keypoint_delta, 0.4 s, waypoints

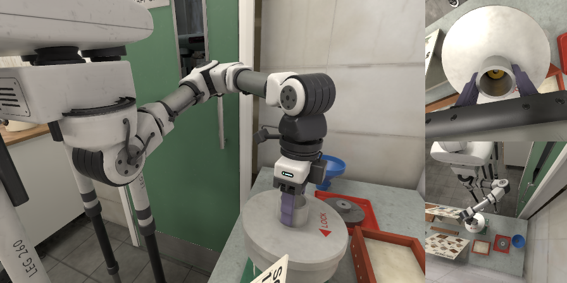R 143 292 342, -1 100 -1, 60 1 80, 56. Base. Camera 513, -2 38 93, 100 5 0

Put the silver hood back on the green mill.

R499504500507499508495499492 B500500500
